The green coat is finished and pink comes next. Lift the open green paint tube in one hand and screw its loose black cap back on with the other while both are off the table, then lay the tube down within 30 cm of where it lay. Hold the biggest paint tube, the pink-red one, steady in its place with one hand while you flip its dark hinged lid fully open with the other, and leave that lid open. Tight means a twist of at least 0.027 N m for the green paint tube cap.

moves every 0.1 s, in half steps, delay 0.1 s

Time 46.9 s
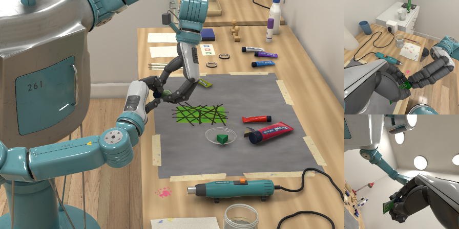C530 R491662564550534579496409542013t515531625i522559626m504557626e401676510 L496665570433574491436449558019t515471624i524438625m507436626e511604662

Rt501510497i499492497m500497498
Rt500503499i500497499m500499499
Rt500499500i500501500m500501500
Rt500499500i500502500m500502500
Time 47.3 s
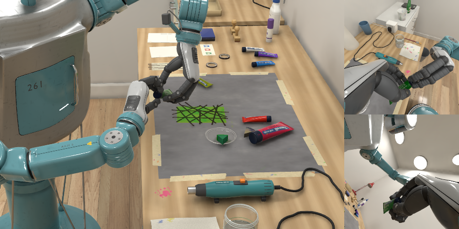C530 R491662564550534579496409542014t515529625i522560626m504557625e401676510 L496665570433574491436449558019t515471624i523438625m506436625e511604662

Rt500499500i500502500m500502500
Rt500498500i500502500m500503500
Rt500495500i500506500m500507500
Rt500493499i500509499m500510500
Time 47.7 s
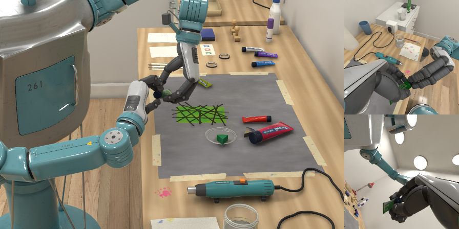C530 R491662564550534579496409542021t515527625i522563626m504561625e401676510 L496665570433574491436449558019t516471624i523438625m506436625e511604662

Rt500496499i499507499
Rt500499500
R499500497t500501500i499501500
R490494486
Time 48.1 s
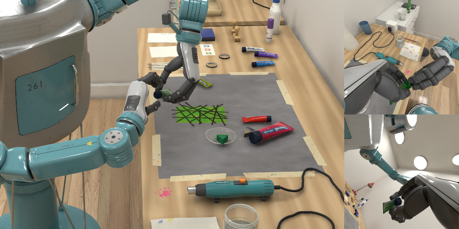C530 R491662564550534579496409542032t515523624i521570625m504569625e401676510 L496665570433574491436449558019t516471624i523438625m506436625e511604662

R481486472i500499500
R472480456
R468478451
R477486467
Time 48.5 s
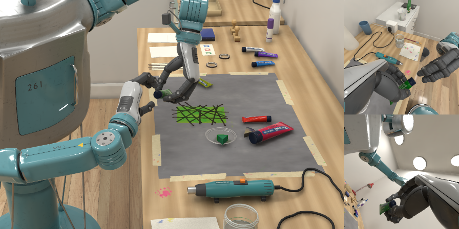C530 R485659556550534579496409542031t515524624i521569625m504569625e396674506 L496665570433574491436449558019t516471624i523438625m506436625e511604662

R492494487
hold
hold
L520514538503490495500
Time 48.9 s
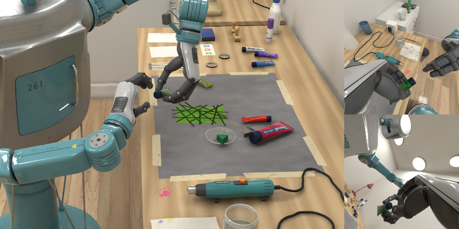C530 R484658554550534579496409542031t515524624i521569625m504569625e395674505 L496665570433574491436449558019t516471624i523438625m506436625e511604662

L540528576506482487500
L548532596506480485500t500488497
L546534595509480484500e490526588
L545534592509480484500
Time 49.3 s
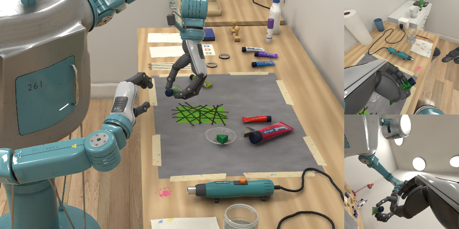C530 R484658554550534579496409542031t515524624i521569625m504569625e395674505 L505671588442580485424454546019t516471624i523438625m506436625e509607679

L547536594509480484500
L547534594509480484500
L547534594509480484500
L549536595509480484500
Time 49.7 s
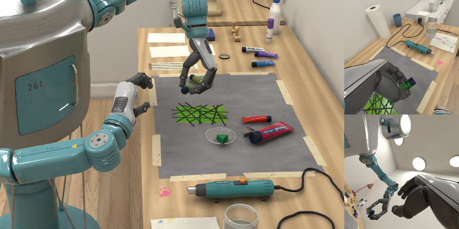C530 R484658554550534579496409542031t515524624i521569625m504569625e395674505 L515678607454587482414461532019t516471624i523438625m506436625e504618697

L548536596509480484500
L546536595509480484500
L545536592509480484500e455658544
L545538592510480485500
